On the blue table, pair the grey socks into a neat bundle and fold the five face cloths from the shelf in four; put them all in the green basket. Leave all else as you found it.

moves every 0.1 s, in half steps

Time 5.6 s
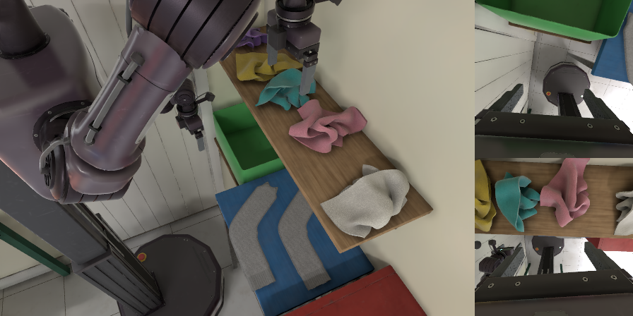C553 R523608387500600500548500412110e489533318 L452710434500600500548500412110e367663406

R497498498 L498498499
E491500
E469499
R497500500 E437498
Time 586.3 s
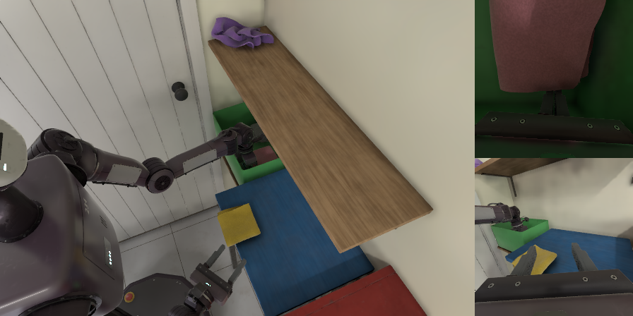C553 R488718330558509581581500442064e474676215 L501768436511599487536484408002e426697386

L504494478478500489500
L504496478478500491500
L504496480479502494500
L503496486483500493500
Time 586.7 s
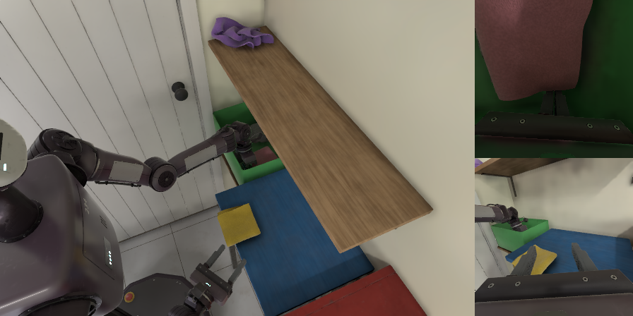C553 R488718330558509581581500442064e474676215 L503767432517594472534467412002e429695386

L502496490489500496500
hold
hold
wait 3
L496498500
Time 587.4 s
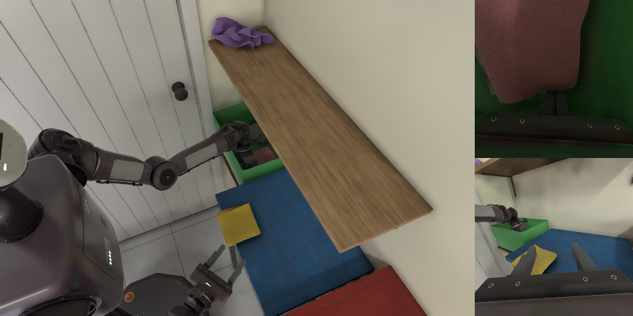C553 R488718330558509581581500442064e474676215 L503767431518593469534464413002e430694386

hold
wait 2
L498498499500500500513
L498496499
hold
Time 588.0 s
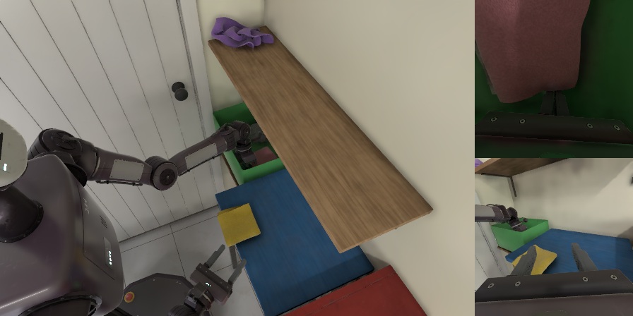C553 R488718330558509581581500442064e474676215 L503767431518593469534464413002e430694387

hold
L496496499
hold
hold
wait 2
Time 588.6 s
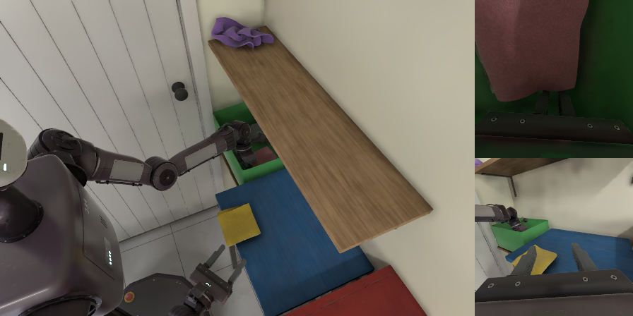C553 R488718330558509581581500442064e474676215 L503767431518593469534464413015e430694386

L500484500500498500500
L499470502504498500500
L496454505511498500500
L495444507515498500500
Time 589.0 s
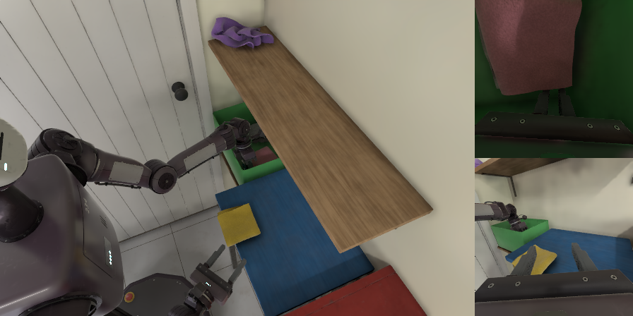C553 R488718330558509581581500442064e474676215 L503761432518594473535468412015e428696384

L496440509521496496500
L496442511525496493500
L494444510526496489500
L494446509525496486500
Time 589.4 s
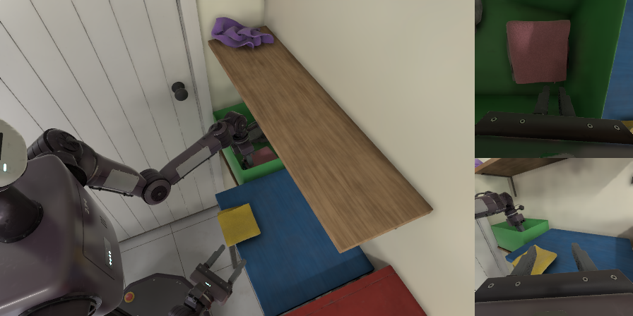C553 R488718330558509581581500442064e474676215 L502748434524597490537482409015e422702378

L493450506526502484500
L495454502524506484500
L496456499521510485500
L498456495523512486500
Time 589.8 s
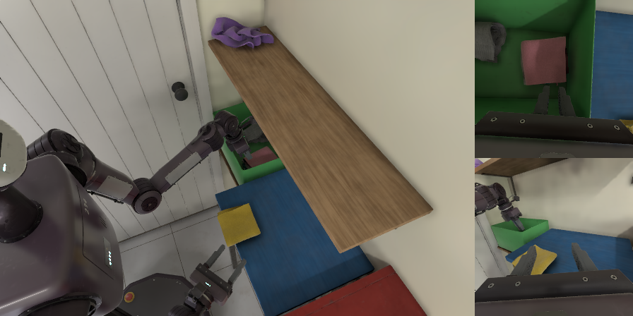C553 R488718330558509581581500442064e474676215 L501738435535593506532495405015e415707373

L496460494524514484500
L497464492522514483500
L500474494520516487500
L501484496521518491500
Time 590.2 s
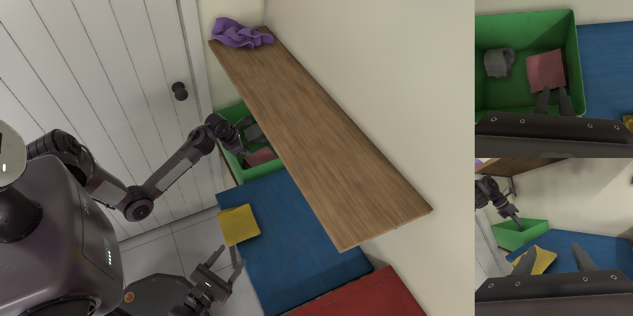C553 R488718330558509581581500442064e474676215 L501730433547587518521508403015e409710369

L503490497519522497500
L503492497517524500500
L501496496516524502500
L501496496518526503500
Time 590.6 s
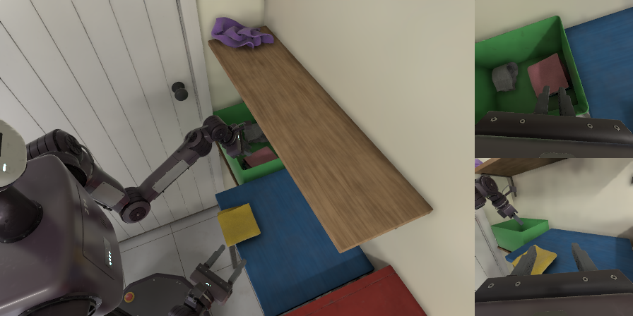C553 R488718330558509581581500442064e474676215 L502729432551584521504522402015e406711368

L503494497518526503500
L506494496518526503500
L506496496516526502500
L505496498516524502500
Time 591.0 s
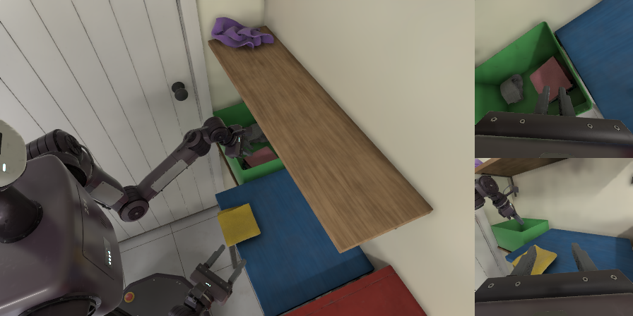C553 R488718330558509581581500442064e474676215 L504728432553582522484535408015e405711369

L505496498516524502500
L503496497518526503500
L503498497518526503500
L503498497518524503500
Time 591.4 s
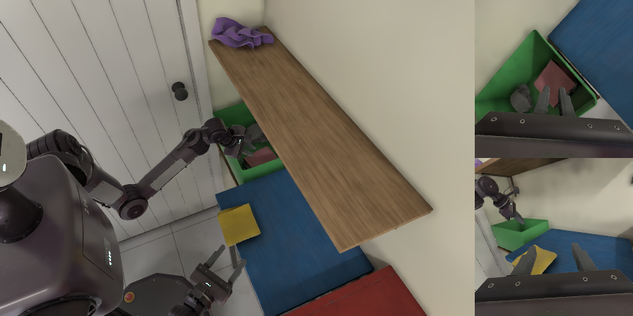C553 R488718330558509581581500442064e474676215 L505727431555580522466546418015e404712371

L505498498517524505500
L503498499517524505500
L503500497517524505500
L503502497517524507500
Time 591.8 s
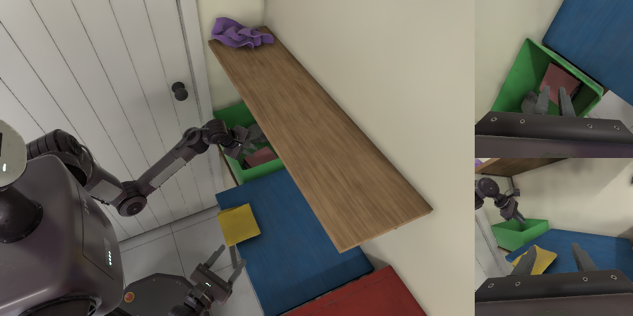C553 R488718330558509581581500442064e474676215 L506727431556579523450555433015e402712375

L503502499517526507500
L503500499517526505500
L503500499517524505500
L503502499517524507500
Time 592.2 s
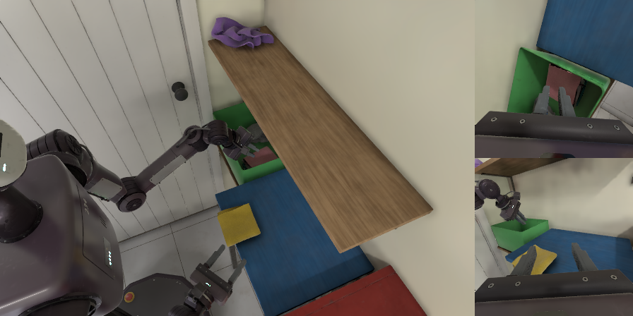C553 R488718330558509581581500442064e474676215 L507728430557579523436560451015e401711378

L504502500515522506500
L504502500514520503500
L503502499512514503500
L498500499507510503500
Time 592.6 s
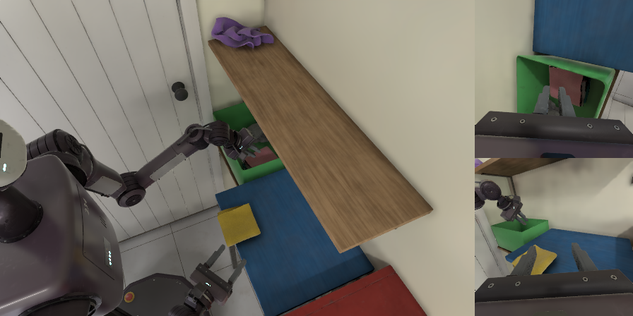C553 R488718330558509581581500442064e474676215 L509729430557579523428562468015e400710383

L498500499
hold
L498498499
hold
L496496499501500498540
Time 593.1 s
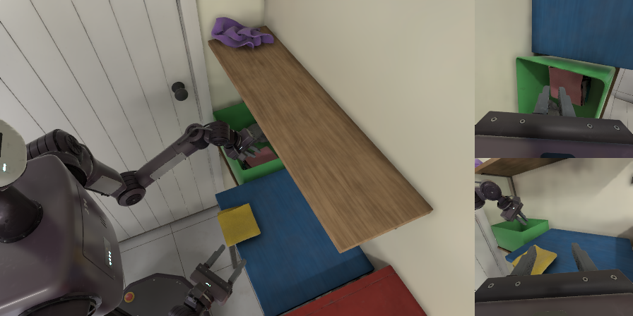C553 R488718330558509581581500442064e474676215 L509729430557579522427561470015e400710383

L488492487502500494540
L476486473504500489540
L463482459507500483537
L452478448510500480500
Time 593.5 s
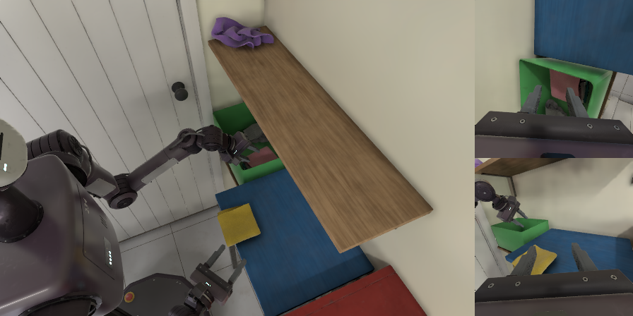C553 R488718330558509581581500442064e474676215 L504726425563573525432568472051e391712381

L450480443511500478500e392498500
L452482442509502478500e392488506
L455488439509502478500e395478516
L456494437508500480500
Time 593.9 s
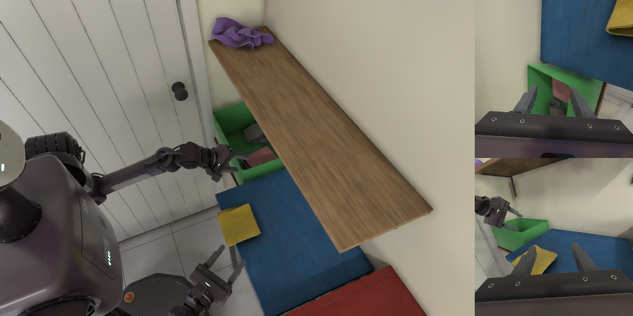C553 R488718330558509581581500442064e474676215 L494723412574560529444580478059e366710382

L454500436507500481500
L454504436507500483500
L455510435506500485500
L455514435506500485500
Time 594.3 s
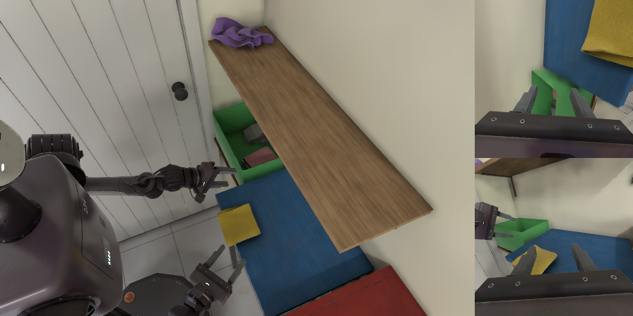C553 R488718330558509581581500442064e474676215 L484724398581549532454587482059e350704382

L457518435506498485500
L460522434506498485500
L461526435506500485500
L463528436506500485500
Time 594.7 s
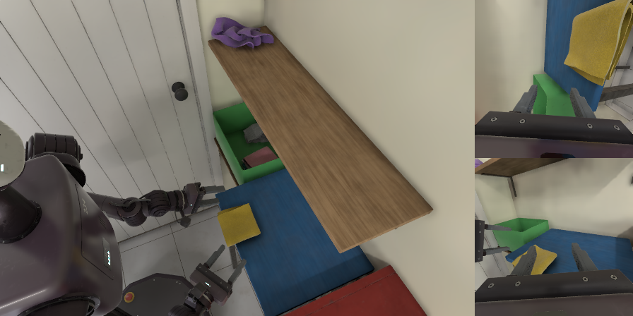C553 R488718330558509581581500442064e474676215 L475729383586538534464592486059e341701375

L466530439506500485500
L470532441505502487500
L473540439505504487500
L473550438503504486500
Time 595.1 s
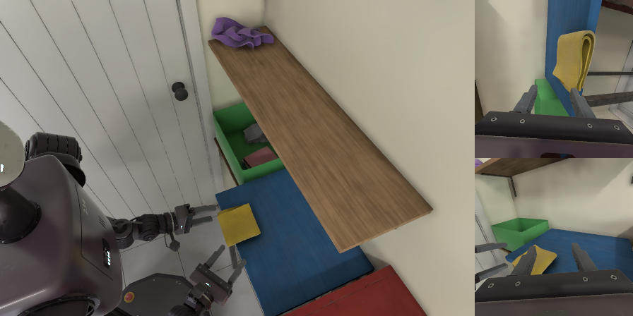C553 R488718330558509581581500442064e474676215 L469736370590528534474596491059e337699368

L478556442503506486500
L487554452505506487500
L512546475504504491500
L539536494502502494500
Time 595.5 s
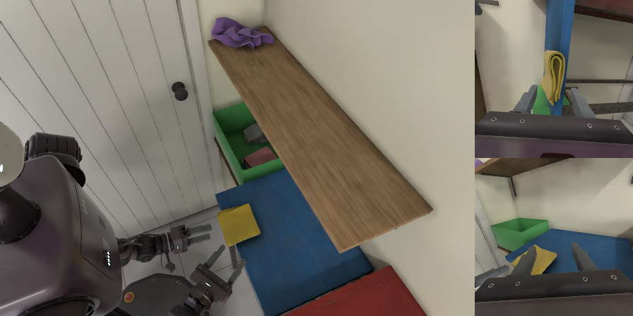C553 R488718330558509581581500442064e474676215 L467748360593518532483598495059e340701364

L554520511
L555506518
L545498518
L529498514
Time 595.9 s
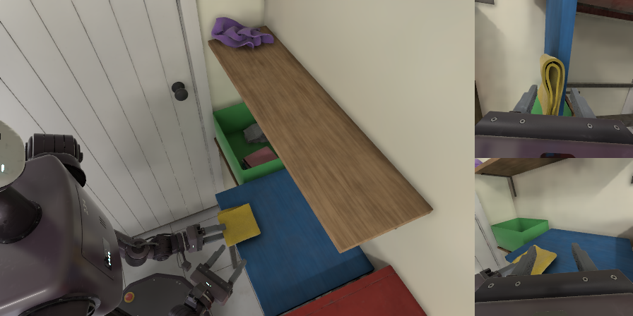C553 R488718330558509581581500442064e474676215 L479750362593517532484599495059e349706363

L512500507
hold
hold
L498498499498500499460
L498498499500500500460
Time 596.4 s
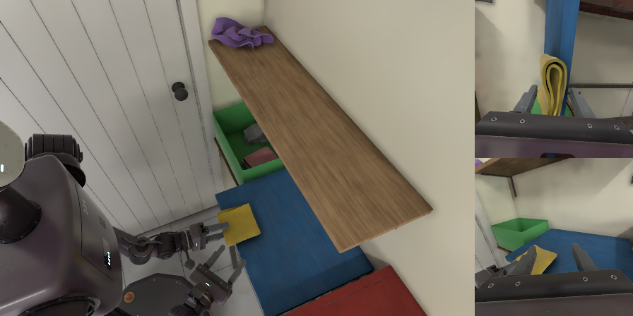C553 R488718330558509581581500442064e474676215 L481751363593517532484599495059e350707363

L499498502500500500460
L499498502500500500460
L497498501500500500460
L498498499500500500490
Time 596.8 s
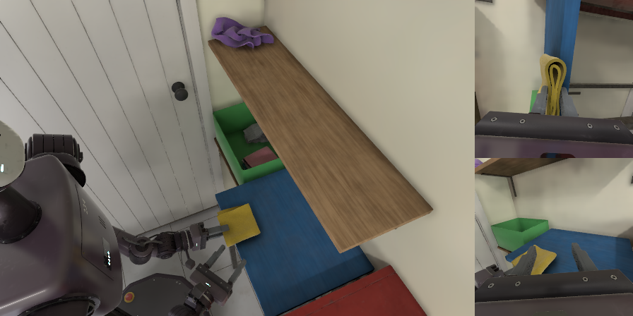C553 R488718330558509581581500442064e474676215 L481750363593517532484599495020e351707363

L498500499500500500490
L497500501500500500493
L497502501500500500495
L497500501500500500491
